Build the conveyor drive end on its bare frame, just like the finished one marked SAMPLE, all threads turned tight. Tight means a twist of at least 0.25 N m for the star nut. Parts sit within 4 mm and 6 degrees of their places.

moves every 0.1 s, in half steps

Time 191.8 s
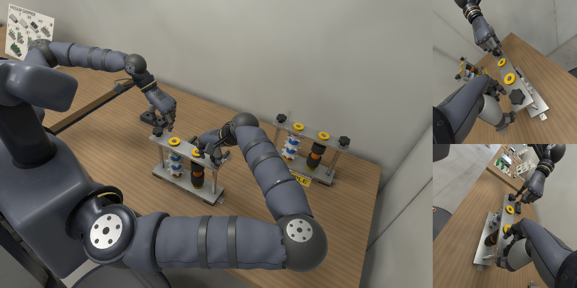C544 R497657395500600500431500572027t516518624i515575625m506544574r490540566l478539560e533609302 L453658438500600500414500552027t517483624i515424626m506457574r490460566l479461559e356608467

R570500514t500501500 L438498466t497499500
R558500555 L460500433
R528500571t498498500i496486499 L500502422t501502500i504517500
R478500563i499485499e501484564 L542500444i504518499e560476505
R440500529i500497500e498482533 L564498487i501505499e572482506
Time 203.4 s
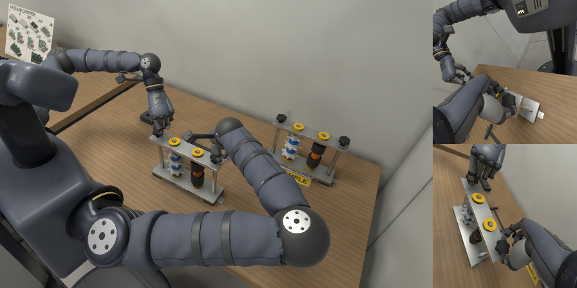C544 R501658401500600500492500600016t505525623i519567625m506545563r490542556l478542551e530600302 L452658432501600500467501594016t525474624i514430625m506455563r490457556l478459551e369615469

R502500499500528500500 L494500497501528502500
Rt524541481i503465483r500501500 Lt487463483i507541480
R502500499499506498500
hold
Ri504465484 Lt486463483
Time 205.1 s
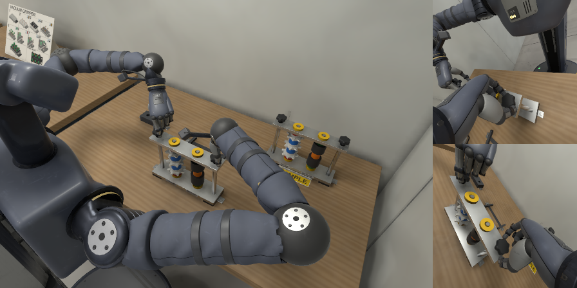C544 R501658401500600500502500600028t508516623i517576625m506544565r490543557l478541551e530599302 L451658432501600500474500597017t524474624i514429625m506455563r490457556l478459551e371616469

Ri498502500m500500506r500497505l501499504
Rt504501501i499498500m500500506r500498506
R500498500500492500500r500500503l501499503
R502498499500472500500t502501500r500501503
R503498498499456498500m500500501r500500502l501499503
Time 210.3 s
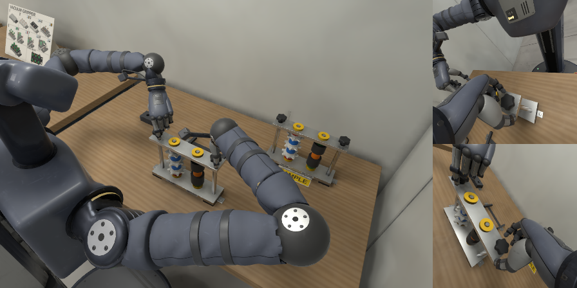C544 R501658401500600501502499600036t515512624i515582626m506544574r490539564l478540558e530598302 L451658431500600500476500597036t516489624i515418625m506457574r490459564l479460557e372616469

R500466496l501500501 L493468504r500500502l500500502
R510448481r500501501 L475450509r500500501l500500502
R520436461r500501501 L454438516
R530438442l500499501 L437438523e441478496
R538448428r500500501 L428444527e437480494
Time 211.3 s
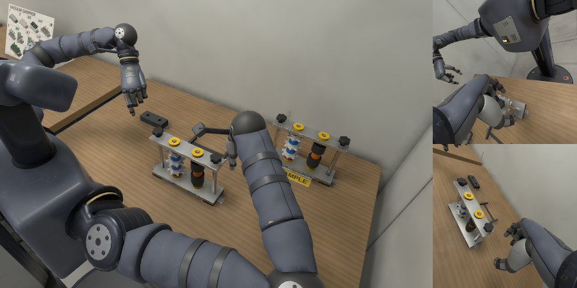C544 R511638382500600501502499600036t515512624i515582626m506544574r490540566l478539559e525605280 L431638438500600500476500597037t516489624i515418625m506456575r490459566l479461559e353610467

hold
hold
hold
hold
hold
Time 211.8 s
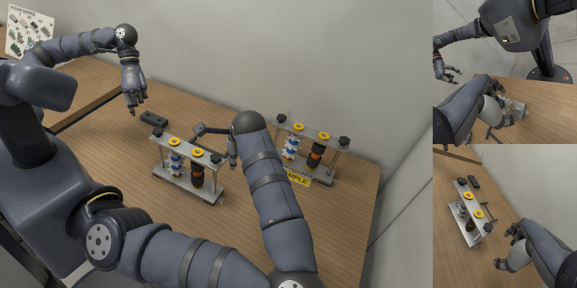C544 R512638382500600501502499600036t515512624i515582626m506544574r490540566l478539559e526605280 L431638438500600500476500597037t516489624i515418625m506456575r490459566l479461559e353610467

hold
hold
hold
hold
hold
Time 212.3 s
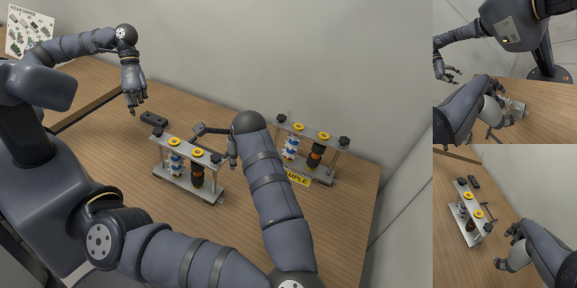C544 R512638382500600501502499600036t515512624i515582626m506544574r490540566l478539559e526605280 L431638438500600500476500597037t516489624i515418625m506456575r490459566l479461559e353610467

done
